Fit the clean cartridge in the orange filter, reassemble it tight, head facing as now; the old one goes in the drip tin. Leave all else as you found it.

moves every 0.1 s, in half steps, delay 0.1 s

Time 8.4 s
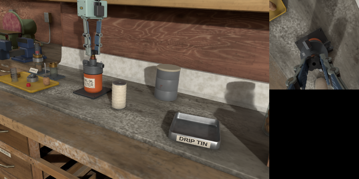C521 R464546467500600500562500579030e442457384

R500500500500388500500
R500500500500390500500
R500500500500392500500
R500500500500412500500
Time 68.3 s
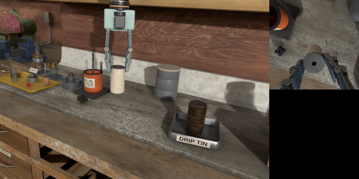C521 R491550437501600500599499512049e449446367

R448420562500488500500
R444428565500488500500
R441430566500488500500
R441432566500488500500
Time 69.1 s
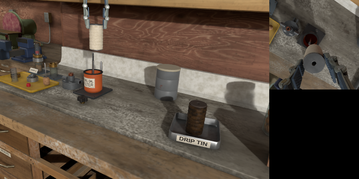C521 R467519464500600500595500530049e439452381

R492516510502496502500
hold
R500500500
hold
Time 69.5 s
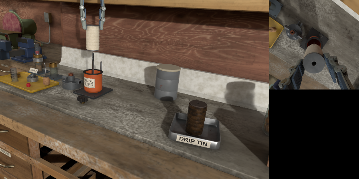C521 R464521467500600500594500534049e438454383

hold
R500504498
R499510496
R499518496
R500520498
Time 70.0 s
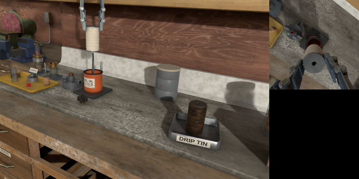C521 R464522467500600500594500534049e438453383

R500514500
R500506500
hold
hold
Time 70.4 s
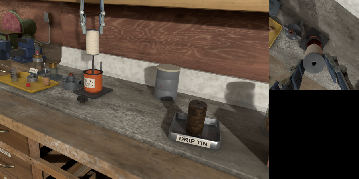C521 R464525467500600500594500534049e438453382

R500524500
R500554500
R500580500
R500590502
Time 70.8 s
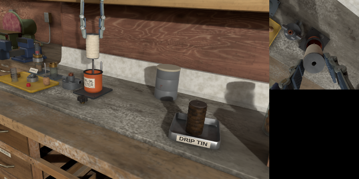C521 R464529467500600500594500534049e439454383

R500594500
R500594500
R500580500
R500562500
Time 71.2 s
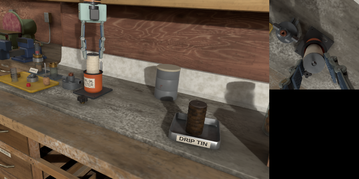C521 R464552467500600500594500534049e441458385

R500544500
R500528500
R500512500
R500504498
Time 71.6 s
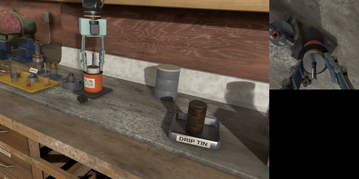C521 R464562467500600500594500534049e442462387

hold
hold
R500504498498500500519
hold
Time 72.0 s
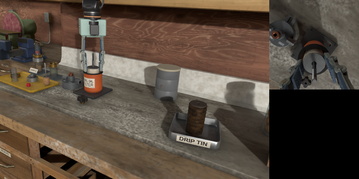C521 R464562467500600500594500534049e442461387

R500502500
hold
hold
hold
R500486500
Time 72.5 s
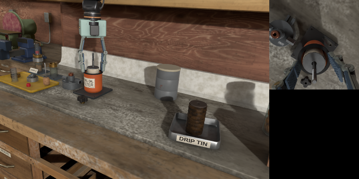C521 R464563467500600500594500534068e442462387

R500464500
R500436500
R502410500
R498406502500494500500
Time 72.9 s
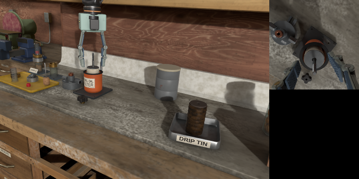C521 R464555467500600500594500534068e441459386

R491420504500484500500
R474450512500476500485
R456482522500470500500
R441512529498466500500
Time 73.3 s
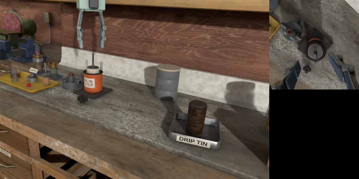C521 R462538468500600501590500544068e439455384

R428536536498464500500
R428550536500464500500
R435560530502464500500
R448570523502464500500
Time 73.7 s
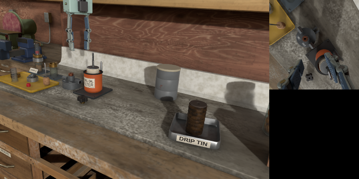C521 R449543474500600499577500563053e434460390

R461580519500464500500
R476578513500470502500
R489568506500476502500
R496546501502482500500
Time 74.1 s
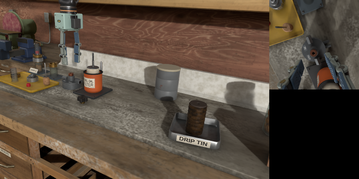C521 R438561479500600500556500583053e433467395

R500520500502492500500
hold
hold
hold
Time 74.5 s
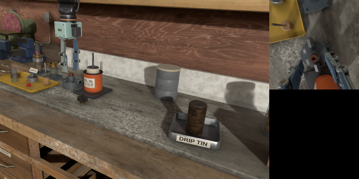C521 R438567480500600500549500587053e433469396

R500522500500502500500
R500542500
R500550500
R500540502
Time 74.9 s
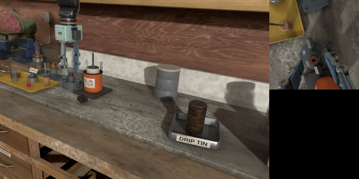C521 R438571480500600500550500587053e434471397

R500524500
hold
hold
hold
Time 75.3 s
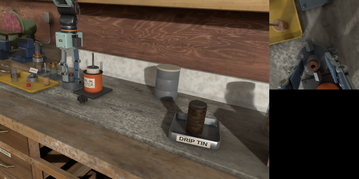C521 R438577480500600500550500587053e434474398

R500500500500500500460
R500500500500500500460
R500500500500500500460
R500500500500500500460
R500500500500500500464
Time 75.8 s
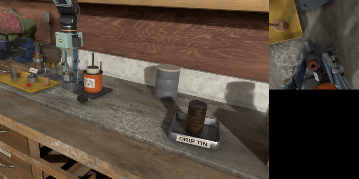C521 R438577480500600500550500587036e434474398

hold
hold
hold
hold
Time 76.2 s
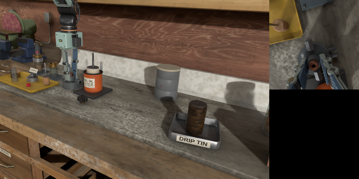C521 R438577480500600500550500587028e434474398

hold
R500482500
R500458500
R502426500
R504400499
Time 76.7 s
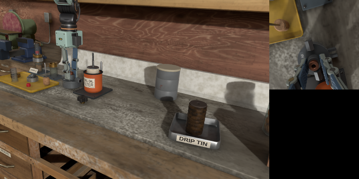C521 R438574480500600500550500587028e434472397

R507388496
R513388493
R524390489
R534394485
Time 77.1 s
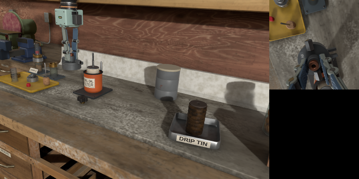C521 R440552479500600500550500587028e433463393

R544410478
R554428474
R565444470
R571456466
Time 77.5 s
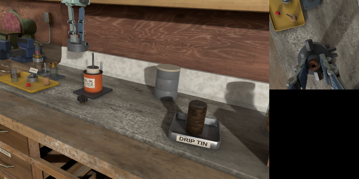C521 R449533475500600500550500587028e435457387

R561476470
R546494478
R528514486
R514522491
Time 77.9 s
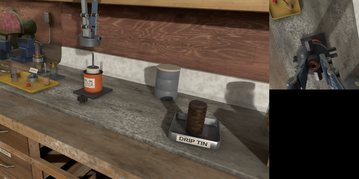C521 R462528468500600500550500587028e441455383

R505514497
R502502498
hold
hold
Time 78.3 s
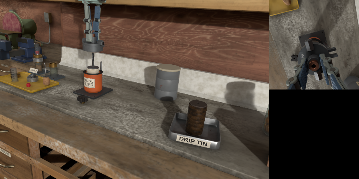C521 R464532467500600500550500587028e442455382

hold
hold
R498494498
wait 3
R500498498500502500500
R502504498
R502514498
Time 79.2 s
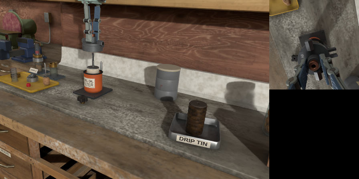C521 R464533467500600500550500586028e442455382

R500518498
R500510498
hold
R500494498
